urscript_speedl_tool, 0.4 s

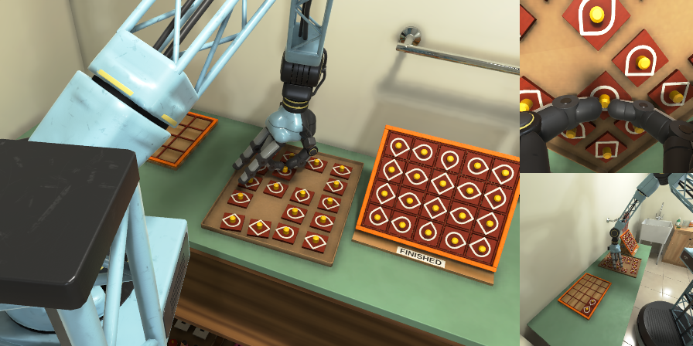R 88 742 907, -7 100 -3, -94 -7 -34, 6, tips 0 -17 158, 30 117 163, 0 12 160, -30 113 167. Camera 772, 2 64 77, 100 -4 0

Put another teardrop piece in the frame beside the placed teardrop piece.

speedl(in_tool([-0.057, 0.087, -0.064, 0.00, -0.04, 0.36]), a=5)
rq_move(252)
set_thumb([0.000, 0.000, 0.000])
set_index([0.000, -0.008, 0.006])
set_middle([0.000, 0.000, 0.000])
set_ring([0.000, 0.000, 0.000])
